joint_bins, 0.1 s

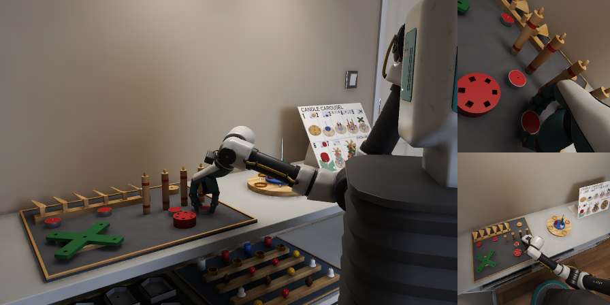R joints 15 3 95 -9 -74 20, 522 -282 845, 1 1 -100, 94 -33 0, 32, tips 16 22 124, 24 68 125, 7 69 125, -9 40 60, -21 39 54. Torso joints 377. Base. Camera 192 657 1205, 26 -94 -20, -96 -27 0

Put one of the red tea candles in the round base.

130 128 134 129 120 127 45 128 128 128 128 128 128 128 128 128 128 128 128 128 129 128 128 128 128 128
